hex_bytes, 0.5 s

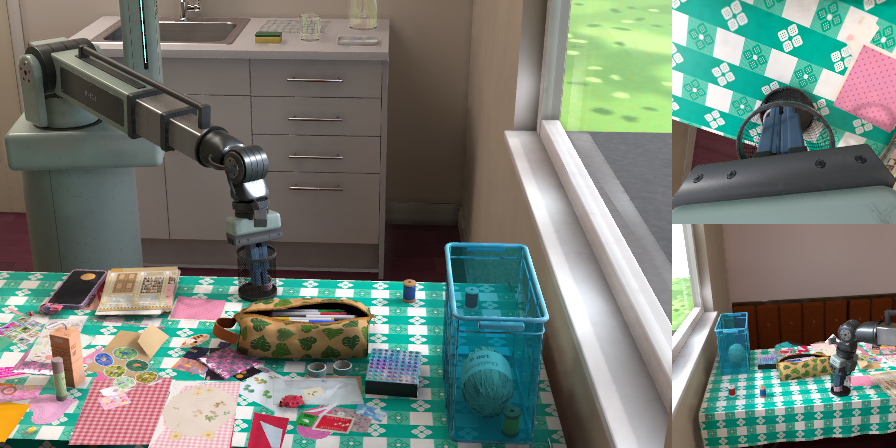R -146 791 1621, 9 98 -18, -89 0 -45, 3. Camera 828, 0 39 92, 100 0 0

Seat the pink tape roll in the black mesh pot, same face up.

7F180682B800800800E3D
